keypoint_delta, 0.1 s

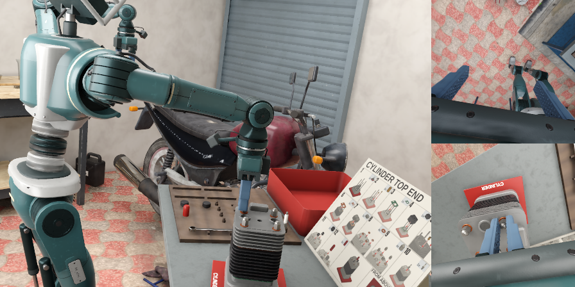R 107 388 961, 0 100 0, 3 0 100, 12. L -335 221 1822, 0 100 0, 57 0 -82, 110. Base. Camera 592, 3 26 97, 99 -12 0

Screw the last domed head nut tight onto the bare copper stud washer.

R500500501494500514505500488 L500500500 B500500500
